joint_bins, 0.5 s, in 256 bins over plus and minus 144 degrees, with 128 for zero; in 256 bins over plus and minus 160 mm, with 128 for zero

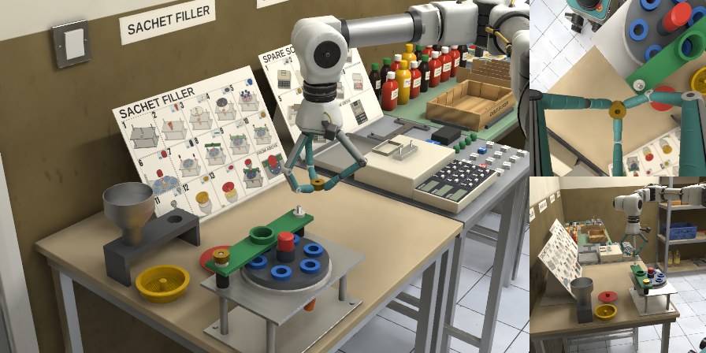R joints 84 90 -86 113 -92 87 -147, 368 -424 163, 0 0 -100, 99 -17 0, 22, tips 0 -17 166, 14 8 167, -16 9 167. Torso joints 429. Base. Camera 262 724 776, 16 -88 -44, -98 -17 -1

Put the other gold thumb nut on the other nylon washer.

129 124 124 127 127 126 121 10 128 128 128 128 128 128 128 128 128 129 128 128 128
